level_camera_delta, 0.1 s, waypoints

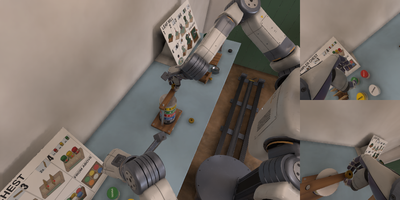R 90 595 542, 0 100 0, -33 0 94, 29, tips 15 25 124, 21 69 125, 3 70 126, -13 63 122, -28 66 109. L -105 591 177, 0 100 0, 84 0 -54, 41, tips 15 -19 124, 21 -74 125, 4 -75 125, -13 -75 122, -28 -77 110. Base. Camera 1657, -3 79 61, 100 3 0

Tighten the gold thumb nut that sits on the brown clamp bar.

R503500498500392500501t500499500i500500499m500500500r500507500l500507500 L501500501500500500499t500500500i500500500m500500500r500500500l500500500 B500500500
